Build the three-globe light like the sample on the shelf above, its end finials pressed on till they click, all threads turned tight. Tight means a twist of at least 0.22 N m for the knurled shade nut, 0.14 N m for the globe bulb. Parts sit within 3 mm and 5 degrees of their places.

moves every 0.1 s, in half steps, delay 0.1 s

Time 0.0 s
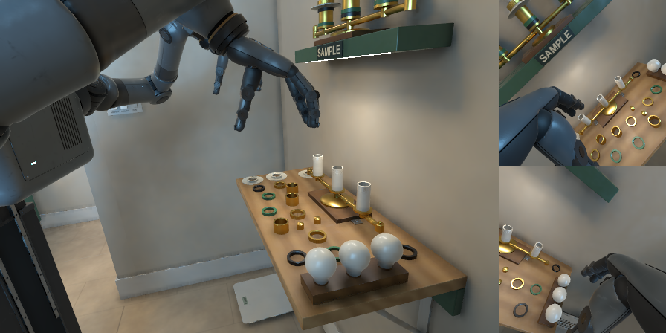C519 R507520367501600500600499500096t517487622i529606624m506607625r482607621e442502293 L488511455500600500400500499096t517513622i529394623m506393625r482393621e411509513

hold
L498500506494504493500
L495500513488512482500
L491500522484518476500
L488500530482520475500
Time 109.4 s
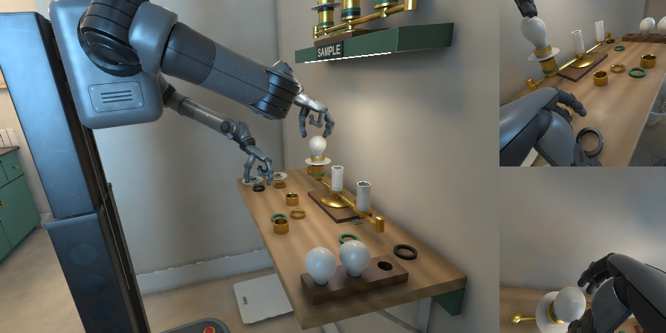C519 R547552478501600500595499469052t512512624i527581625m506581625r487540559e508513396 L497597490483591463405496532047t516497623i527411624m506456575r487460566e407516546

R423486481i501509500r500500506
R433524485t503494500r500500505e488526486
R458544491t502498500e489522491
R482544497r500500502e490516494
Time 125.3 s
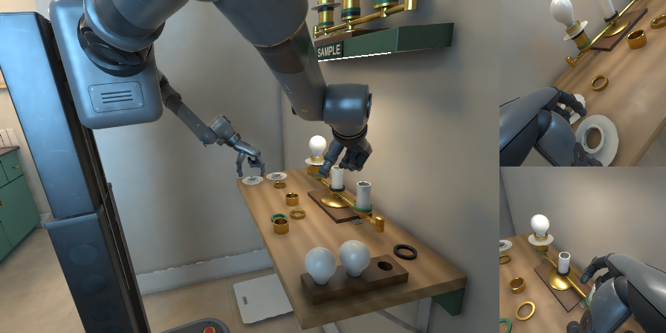C519 R545561408473592529579504561039t517508616i527584617m506544575r487540566e490471320 L491597512500600500400500505047t517497623i527410625m506456575r487460566e399503550

Rt499488507i501514507m500515534
Rt500483506i501517506m500545547
Rt500485503i501514502m500558537
Ri501507499m500542516
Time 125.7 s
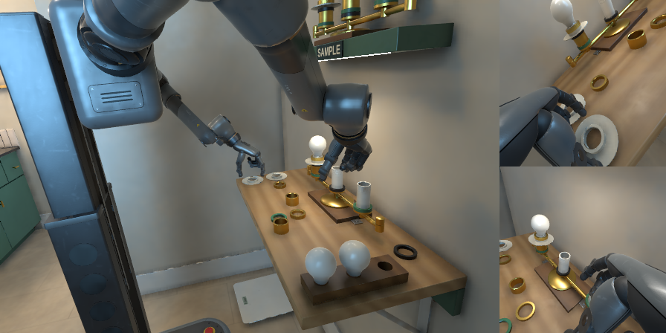C519 R545561408473592529579504561075t517494623i529602625m506568618r487540566e490471320 L491597512500600500400500505047t517497623i527410625m506456575r487460566e399503550

Rt500496499i500503499m500527501
hold
hold
R484506502495502496500t500501500i499495501m500498500
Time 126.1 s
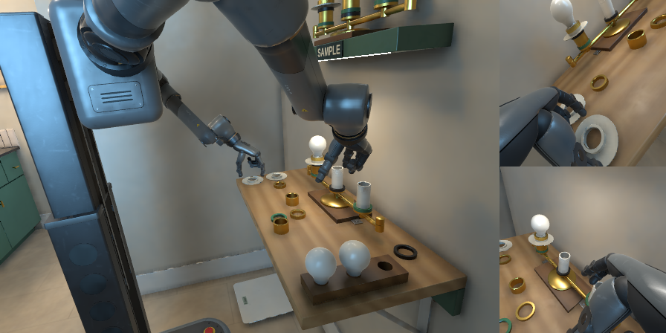C519 R545561408473592529579504561096t517488622i529606623m506606625r487540566e490471320 L491597512500600500400500505047t517497623i527410625m506456575r487460566e399503550

R467514506490506494500t500506501i499488501m500491500
R450524512489508491500t500510501i499487501m500488500
R437536515488506488500t500514501i499487500m500488500
R432546517488506488500t500514500i499495500m500488500
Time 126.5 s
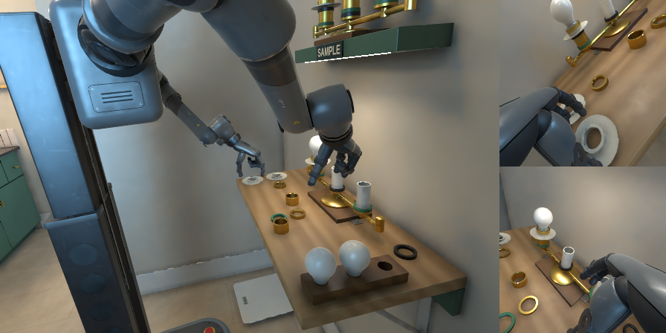C519 R537566409479595523582504557083t517495623i528594625m506597624r487540566e487477317 L491597512500600500400500505047t517497623i527410625m506456575r487460566e399503550

R431554519488508488500t500506500i500495500m500495500
R440562520486508486500t500505500i500497500m500495500
R449570524486508486500t500505500m500499500
R452568521488508488500t500502500i500499500
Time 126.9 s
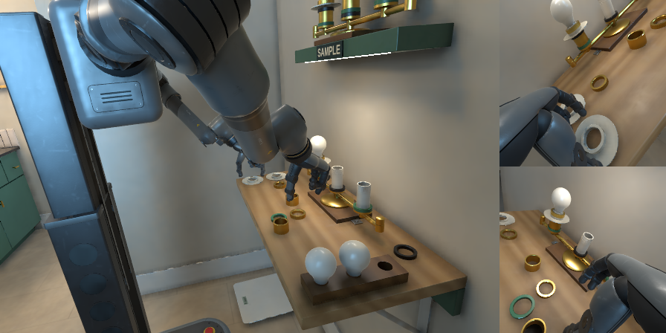C519 R525577413488598514585503553067t517505623i527588625m506589624r487540566e485488316 L491597512500600500400500505047t517497623i527410625m506456575r487460566e399503550

R452560517487506490500i500499500m500499500
R453538509485506489500t500499500m500498500
R454518500486506488500
R470504498490504492500m500499500
